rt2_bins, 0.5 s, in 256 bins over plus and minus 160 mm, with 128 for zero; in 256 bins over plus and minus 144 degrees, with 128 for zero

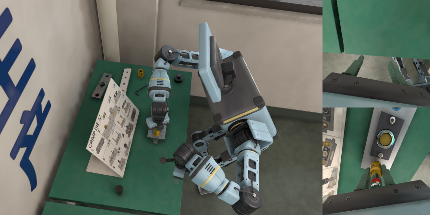R 475 54 919, 0 -1 -100, -98 -21 0, 31. L 422 338 976, 0 1 -100, -45 -89 -1, 70. Base. Camera 679 842 2260, -16 -57 -81, -98 18 6

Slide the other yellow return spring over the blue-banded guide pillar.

0 128 128 133 128 128 128 154 128 128 128 128 128 128 93 128 128 128
